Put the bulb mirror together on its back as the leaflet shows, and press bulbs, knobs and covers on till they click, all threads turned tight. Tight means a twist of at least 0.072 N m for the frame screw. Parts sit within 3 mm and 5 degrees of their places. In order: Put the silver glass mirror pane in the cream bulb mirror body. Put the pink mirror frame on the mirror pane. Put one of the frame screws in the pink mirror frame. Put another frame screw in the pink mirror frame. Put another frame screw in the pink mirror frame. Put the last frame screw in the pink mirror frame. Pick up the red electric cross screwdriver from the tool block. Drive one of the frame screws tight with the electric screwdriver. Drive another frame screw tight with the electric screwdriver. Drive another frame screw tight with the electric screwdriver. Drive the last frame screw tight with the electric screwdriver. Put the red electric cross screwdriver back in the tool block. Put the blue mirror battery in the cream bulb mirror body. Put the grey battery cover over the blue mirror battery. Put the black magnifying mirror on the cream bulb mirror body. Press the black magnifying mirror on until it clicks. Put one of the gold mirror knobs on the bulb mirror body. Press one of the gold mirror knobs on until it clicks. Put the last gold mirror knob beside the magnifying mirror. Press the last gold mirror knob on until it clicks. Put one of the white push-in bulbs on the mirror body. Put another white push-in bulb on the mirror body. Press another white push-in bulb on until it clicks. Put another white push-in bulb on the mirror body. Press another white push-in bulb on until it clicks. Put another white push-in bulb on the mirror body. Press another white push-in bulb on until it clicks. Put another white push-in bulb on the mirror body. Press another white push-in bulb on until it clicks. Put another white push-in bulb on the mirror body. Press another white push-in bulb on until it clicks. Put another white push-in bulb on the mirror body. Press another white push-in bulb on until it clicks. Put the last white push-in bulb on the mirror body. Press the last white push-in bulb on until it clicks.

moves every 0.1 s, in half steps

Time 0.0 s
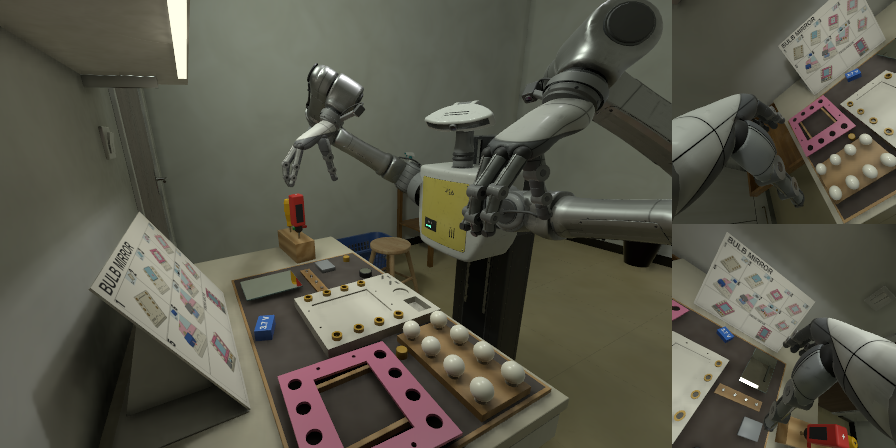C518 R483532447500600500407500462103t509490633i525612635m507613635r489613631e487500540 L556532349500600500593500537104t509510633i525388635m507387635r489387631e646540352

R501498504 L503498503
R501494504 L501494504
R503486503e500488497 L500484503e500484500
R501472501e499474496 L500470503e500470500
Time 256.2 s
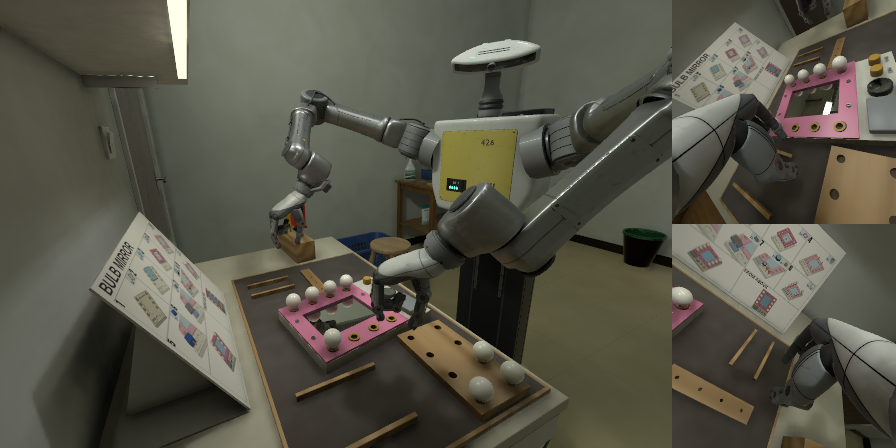C518 R460579459500600500410500456025t514522634i516579635m507547580r489543571e480481543 L526583367494600501594506467024t514478634i517421635m507453580r489456571e619483348

L605500487500500494500
L605500487499500493500
L604502488
L602508486499500493500
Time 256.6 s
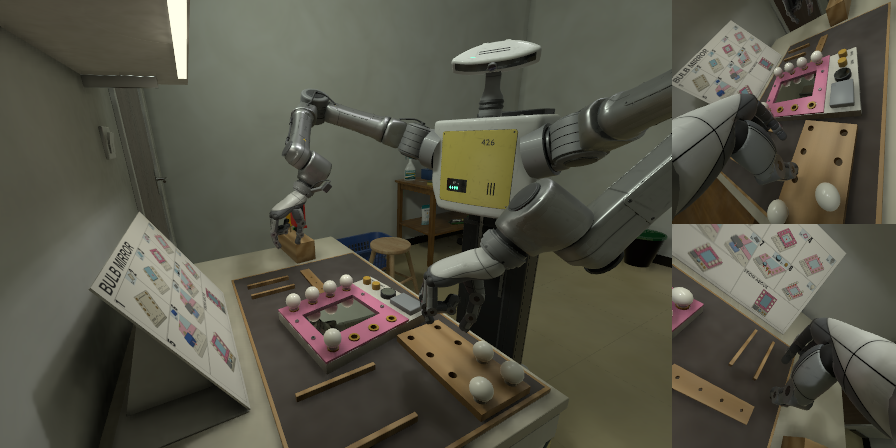C518 R460579459500600500410500456025t514522634i516579635m507547580r489543571e480481543 L547583364497600500595503468024t514478634i517421635m507453580r489456571e637479347

L598514488
L574522491
L546526493
L519520496
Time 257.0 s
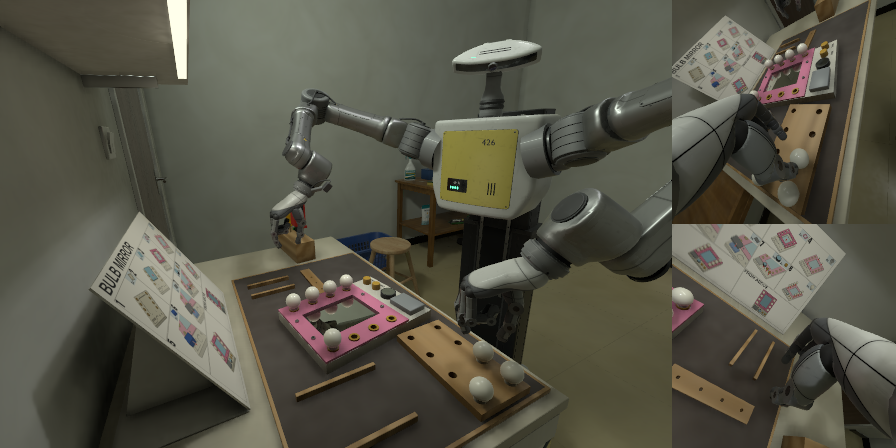C518 R460579458500600500410500456025t514522634i516579635m507547580r489543571e480481543 L560588362499600500595501468024t514478634i517421635m507453580r489456571e649481347

L506508500500500497500
hold
hold
hold
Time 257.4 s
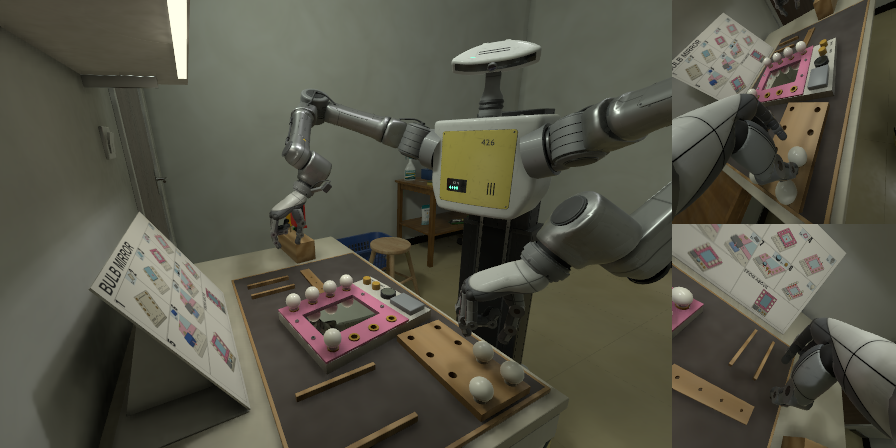C518 R460579459500600500410500456025t514522634i516579635m507547580r489543571e480481543 L561589362500600500595500468024t514478634i517421635m507453580r489456571e649481346

hold
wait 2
L500498503
hold
hold
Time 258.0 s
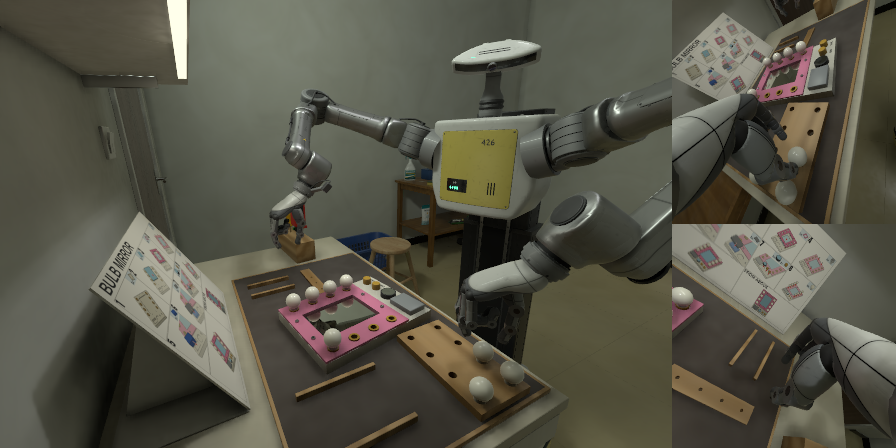C518 R460579458500600500410500456025t514522634i516579635m507547580r489543571e480481543 L560589362500600500595500468024t514478634i517421635m507453580r489456571e648481347

hold
L501522501
L500544500
L501544499
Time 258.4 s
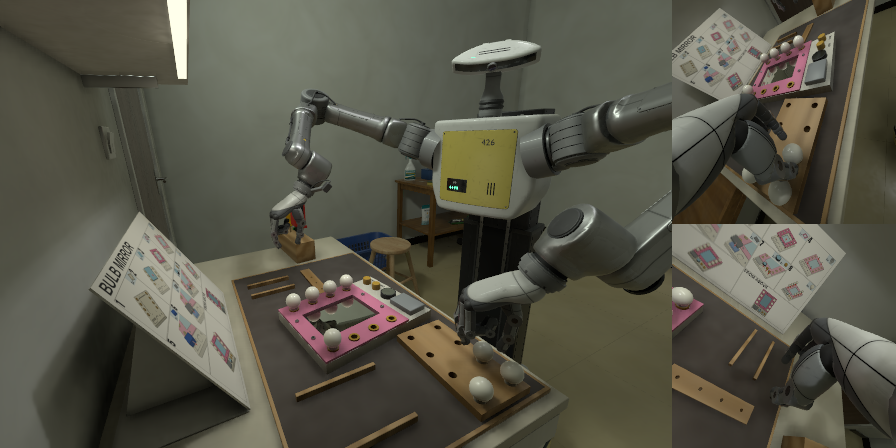C518 R460579459500600500410500456025t514522634i516579635m507547580r489543571e480481543 L560593362500600500595500468024t514478634i517421635m507453580r489456571e648485345

L501528499
L501512501
hold
hold
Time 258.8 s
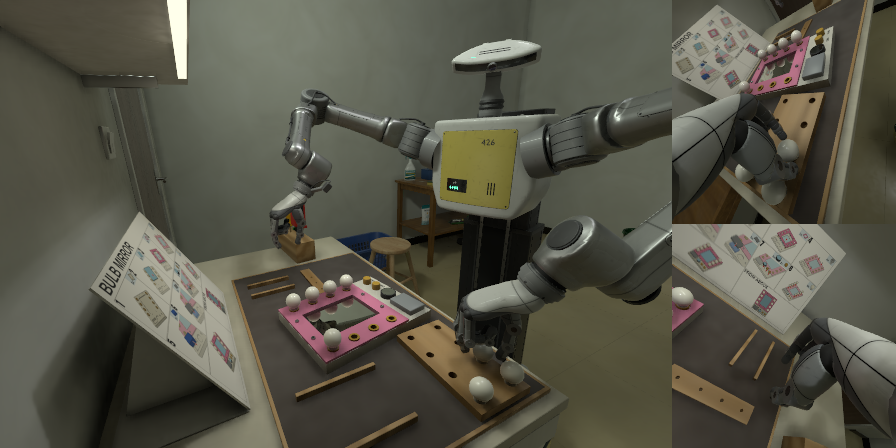C518 R460579459500600500410500456025t514522634i516579635m507547580r489543571e480481543 L560597362500600500595500468024t514478634i517421635m507453580r489456571e648489344

Lt501497500i500501500
Lt501494500i500505500
Lt501494500
Lt501495500i500505500
Lt500495499i500505499
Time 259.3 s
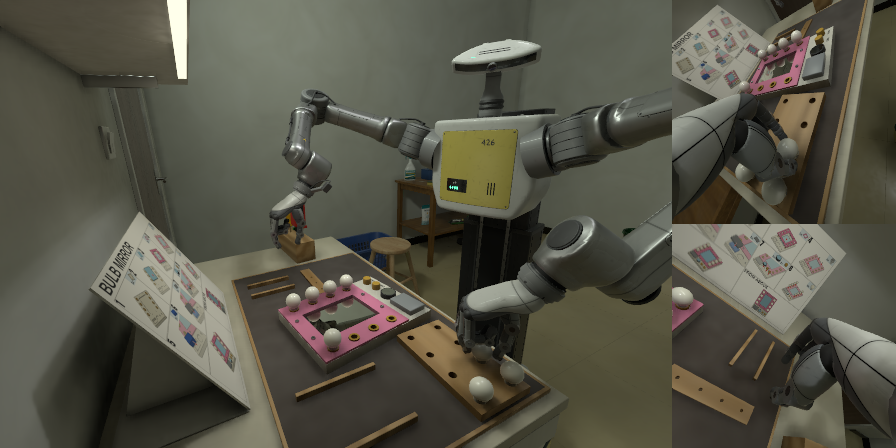C518 R460579458500600500410500456025t514522634i516579635m507547580r489543571e480481543 L560597362500600500595500468018t515473635i517425636m507453580r489456571e648489344

Lt501482495i502518495m500500497r500500498
Lt503471490i504528490r500500497
L501488501t502473491m500500496r500500497
L501474501t502475491i504526491m500500497r500500497
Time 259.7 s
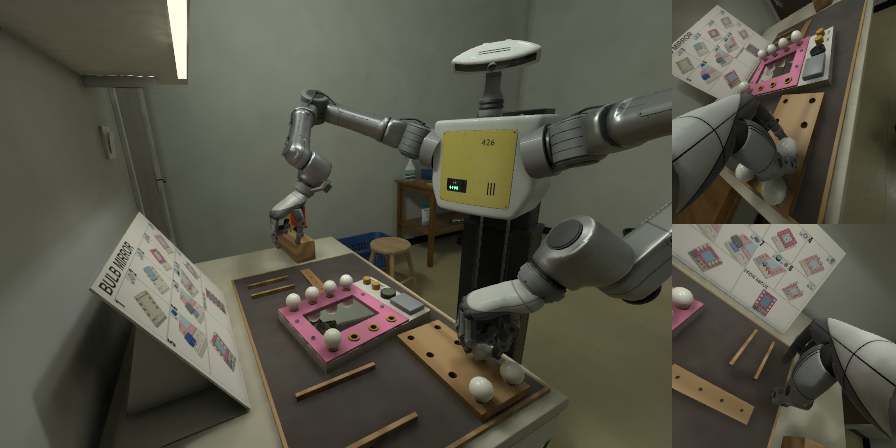C518 R460579458500600500410500456025t514522634i516579635m507547580r489543571e480481543 L560596362500600500595500468014t515470634i517426635m507453577r489456568e648488344

L501460501t502476492i504525492m500500497r500500497
L498456504t502478493i503524492m500500497r500500497
L483460508t501479494i502523493m500500497r500500497
L461468511t501479494m500500497r500499497
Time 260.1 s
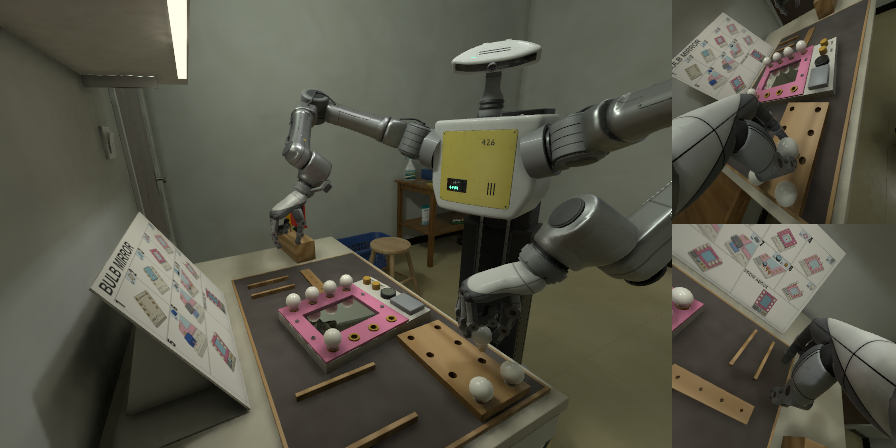C518 R460579459500600500410500456025t514522634i516579635m507547580r489543571e480481543 L560589362500600500595500468014t515470634i517426635m507453574r489456565e647481346

L429480517t501480494i502521493m500500497r500499497
L401490526t501481494i502520494m500500497r500499497
L389496530t501482495i503519495m500500497r500499498
L387496532t501483495i503518495m500499497
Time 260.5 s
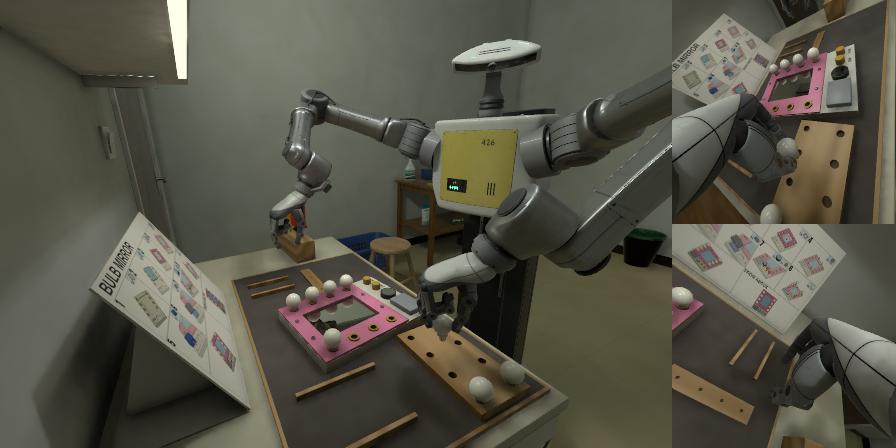C518 R460579458500600500410500456025t514522634i516579635m507547580r489543571e480481543 L541586367501600501595500468014t515470634i516427635m507453570r489455561e629479348

L387496532t501483495r500498499
L389498530t500484495i502518495
L389500530t501484496
L393504529t501483496
